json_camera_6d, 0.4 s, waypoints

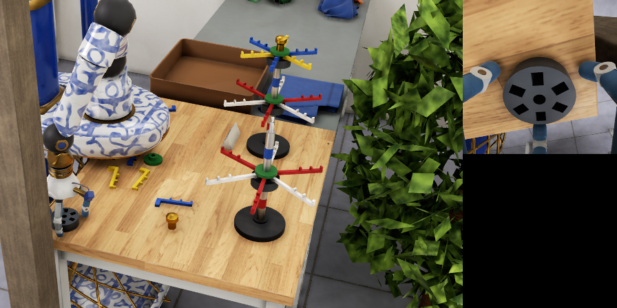R -440 169 1720, -8 83 55, -86 22 -46, 93, tips 0 -55 147, 47 27 147, -48 27 147. Base. Camera 1132, 7 -83 -55
{"arm": {"position": [-0.440, 0.169, 1.720], "rotation": [0.500, 0.516, -0.696, -0.862, 0.219, -0.457], "gripper": 0.093, "thumb": [0.000, -0.055, 0.147], "index": [0.047, 0.027, 0.147], "middle": [-0.048, 0.027, 0.147]}, "base": [0.000, 0.000, 0.000]}

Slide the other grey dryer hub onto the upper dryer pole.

{"arm": {"position": [-0.440, 0.169, 1.720], "rotation": [0.499, 0.516, -0.696, -0.862, 0.219, -0.457], "gripper": 0.068, "thumb": [0.000, -0.041, 0.147], "index": [0.036, 0.021, 0.147], "middle": [-0.036, 0.021, 0.147]}, "base": [0.000, 0.000, 0.000]}
